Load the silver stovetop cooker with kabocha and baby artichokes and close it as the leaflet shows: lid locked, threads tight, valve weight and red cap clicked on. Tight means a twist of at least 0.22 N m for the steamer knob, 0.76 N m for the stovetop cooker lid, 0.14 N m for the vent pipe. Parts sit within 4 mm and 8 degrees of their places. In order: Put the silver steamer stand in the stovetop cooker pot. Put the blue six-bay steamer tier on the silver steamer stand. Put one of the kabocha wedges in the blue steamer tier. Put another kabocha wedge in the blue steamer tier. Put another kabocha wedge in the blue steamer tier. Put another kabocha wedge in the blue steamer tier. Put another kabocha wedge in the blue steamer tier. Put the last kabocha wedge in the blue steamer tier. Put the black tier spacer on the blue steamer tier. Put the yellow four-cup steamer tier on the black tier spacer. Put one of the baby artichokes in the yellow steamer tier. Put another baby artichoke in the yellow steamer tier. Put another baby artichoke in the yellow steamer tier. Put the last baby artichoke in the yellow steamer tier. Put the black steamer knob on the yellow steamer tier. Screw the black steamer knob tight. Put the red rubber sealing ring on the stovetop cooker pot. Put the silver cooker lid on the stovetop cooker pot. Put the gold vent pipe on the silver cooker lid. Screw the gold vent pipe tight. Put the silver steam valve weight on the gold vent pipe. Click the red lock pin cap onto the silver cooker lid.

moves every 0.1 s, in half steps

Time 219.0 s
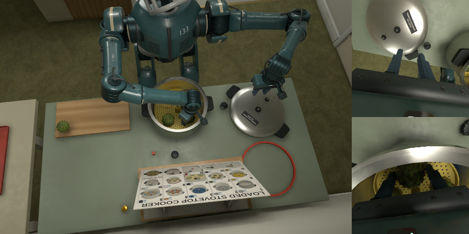C570 R519771345499600500437499423068e448695346 L592736361499600500401499486034e627701425

R500478500
R500450500
R500420500
R498404502
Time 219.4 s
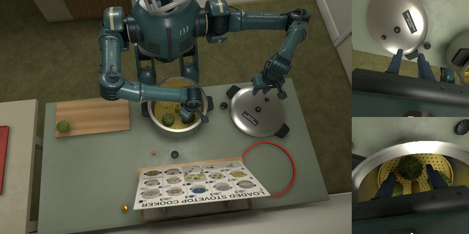C570 R519762345499600500437499423068e446691347 L592736361499600500401499486034e627701425

R496398499
R486402498500502500500
R456422498500506500500e454456514
R424444498500510500500e421464514
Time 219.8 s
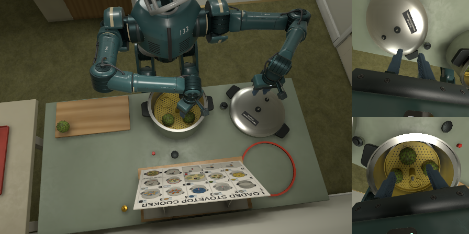C570 R515742345499600500435499424068e440681350 L592736361499600500401499486034e627701425

R392470495500520500500e393480514
R372490493500530500500e374492519
R362508493502540500500
R362516493502546500500
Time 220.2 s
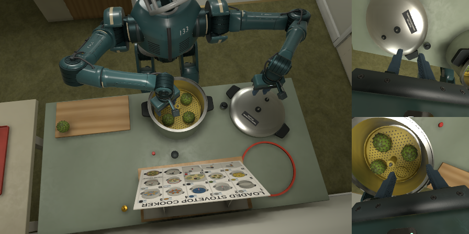C570 R489738344500600500421500438068e415679355 L592736361499600500401499486034e627701425

R362522493500548500500
R362526493500548500500
R364532494502548502500e386532565
R364534494502548502500e395538575
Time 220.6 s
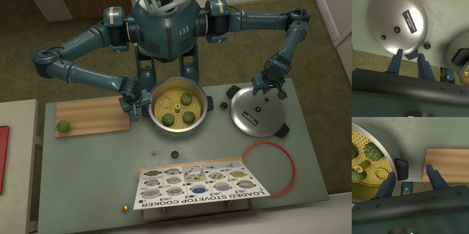C570 R460744343501600500405501469068e389685366 L592736361499600500401499486034e627700425

R364534494500548502500e402548582
R364536494500548500500e414554587
R366538494500548500500
R366538494500550502500
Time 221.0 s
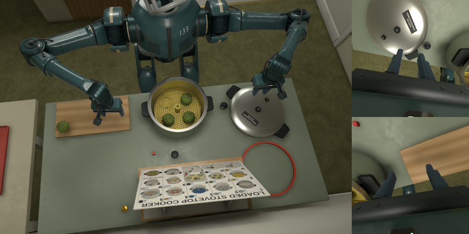C570 R432751341502600500400502504068e370696385 L592736361499600500401499486034e627701425

R364540494500550502500
R364540492500548502500
R364542492502548502500
R364542494502548502500
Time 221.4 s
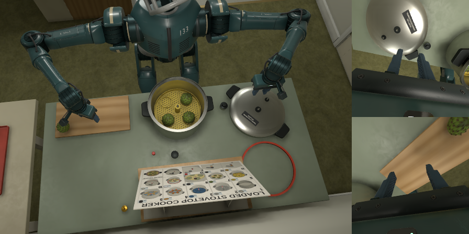C570 R404759340502600500408502538068e362708403 L592736361499600500401499486034e627701425

R366542494500540502500
R370540493500532502500
R384536492500522502500
R402530495500514502500
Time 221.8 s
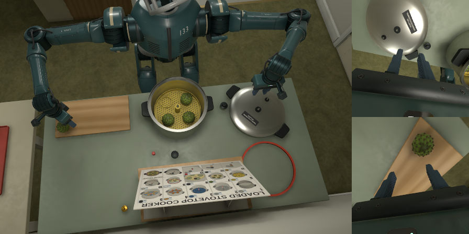C570 R377767339502600500420502560068e360714412 L592736361499600500401499486034e627701425

R428522496
R454514496
R478506497
hold
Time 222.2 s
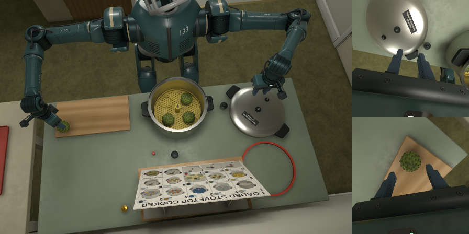C570 R366771339502600500421501562068e360714414 L592736361499600500401499486034e627701425

hold
R500500500
R500504500
R498522498
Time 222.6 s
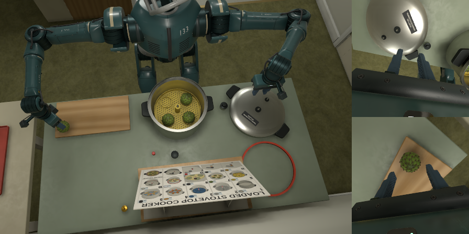C570 R366771338501600499421501562068e360714414 L592736361499600500401499486034e627701425

R498542498
R498552498500500502500
R500552500
R500542500
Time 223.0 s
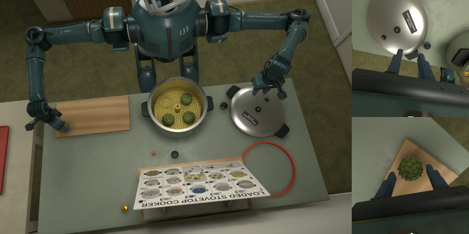C570 R366782338500600500421500562068e360714412 L592736361499600500401499486034e627701425

R500532500
R500524500
R500518500
R500514500
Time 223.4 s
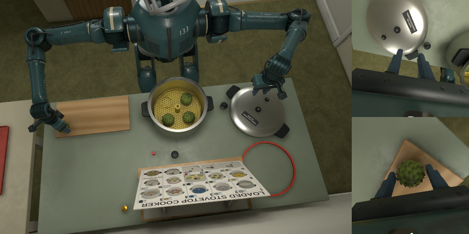C570 R366787338500600499421500562068e360714411 L592736361499600500401499486034e627701425

R500510500
hold
hold
R500500500500500500477
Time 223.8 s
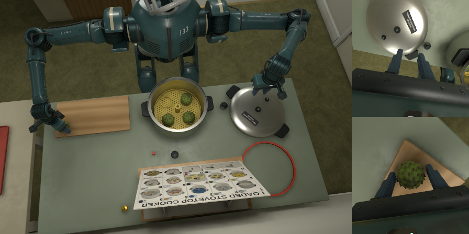C570 R366788338500600499421500562068e360714411 L592736361499600500401499486034e627701425

hold
hold
hold
hold
hold
